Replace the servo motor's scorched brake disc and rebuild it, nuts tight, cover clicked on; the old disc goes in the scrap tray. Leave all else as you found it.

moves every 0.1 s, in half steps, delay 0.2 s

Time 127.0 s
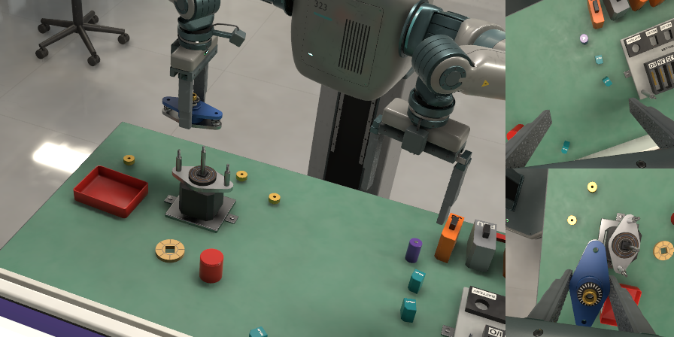C538 R485721570499600500465499406058e435641639 L581698486500600500583500444128e659652514

R486594541e473554511
R490596532e479552502
R493596524e482556495
R496588517e489550488
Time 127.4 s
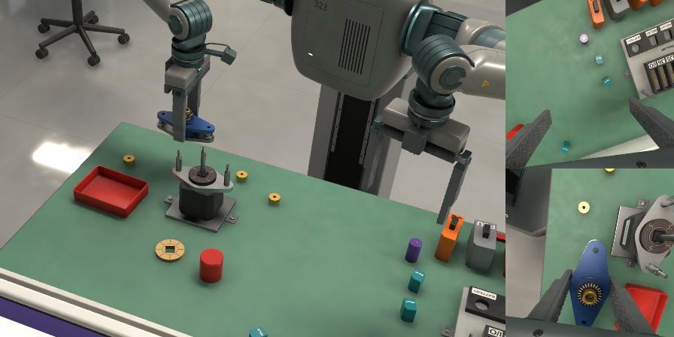C538 R482738578499600500465500406058e430650642 L581698486500600500583500444128e659651514

R499578512e490548486
R500562507e496538485
R499548504e496534488
R500532503e497526491
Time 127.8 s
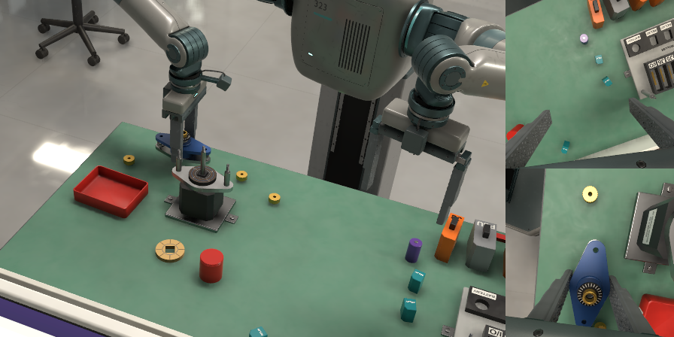C538 R482754580499600500465500406058e428658640 L581698486500600500583500444128e659651514

R500518503e500514493
R502506501e502504494
R500502503498500499518
hold
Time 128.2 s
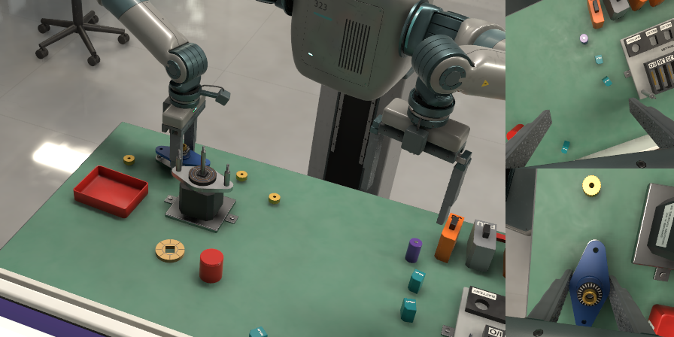C538 R482760581499600500465500406058e428661638 L581698486500600500583500444128e659652514

hold
hold
hold
hold
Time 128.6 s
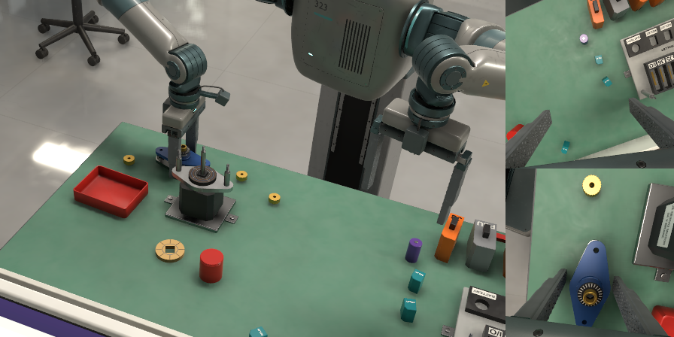C538 R482761581500600499465499406076e428662639 L581698486500600500583500444128e659652514

hold
R500500500
R501498498
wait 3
R500486503
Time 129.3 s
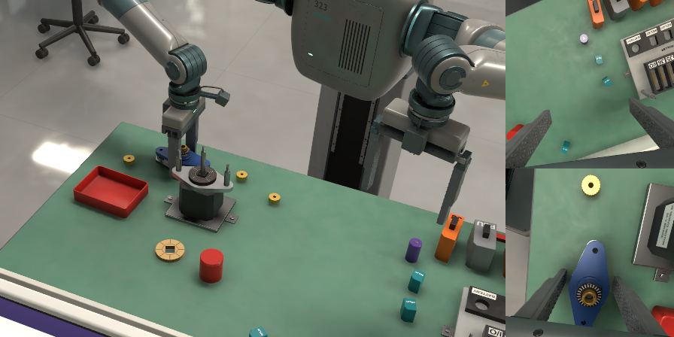C538 R482761580500600500465500406076e428662638 L581698486500600500583500444128e659652514

R500470503502500501500
R502440501
R503414500
R503388492500498500500e513436516
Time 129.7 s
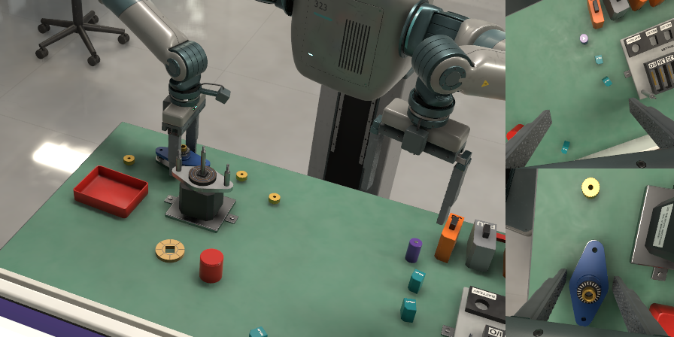C538 R482756580499600500465500406076e428659639 L581698486500600500583500444128e659652514

R507372483e518428513
R512366472500496500500e524430500
R517368461500494500496e531434487
R522374447500490500500e539438471
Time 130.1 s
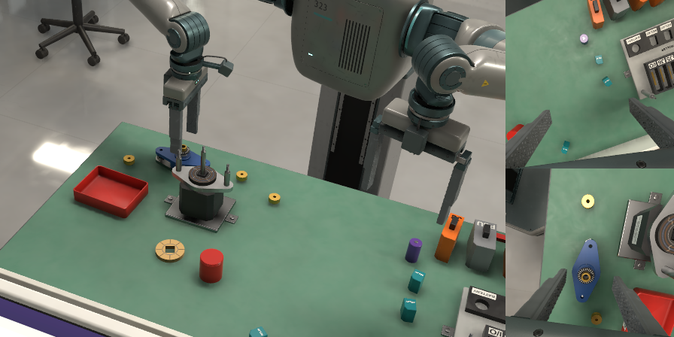C538 R483736577499600500466500406076e431647642 L581698486500600500583500444128e659652514

R526380435500490500500e546442459
R531394421500488500500
R535410412500488500500
R534446409500488500500
